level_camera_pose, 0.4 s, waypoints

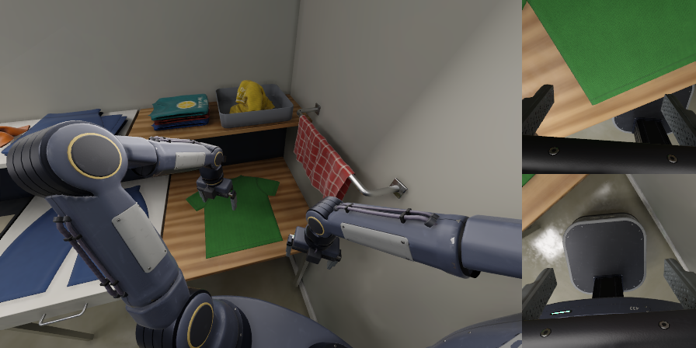R 141 570 224, 0 100 0, 95 0 -30, 110. L -157 569 428, 0 100 0, 95 0 -30, 110. Base. Head 18 44. Camera 1551, 0 70 71, 100 0 0
R535642306500600500595500470110 L461642357500600500595500470110 B500500500 E500500

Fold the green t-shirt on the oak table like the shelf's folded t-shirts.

B526530588
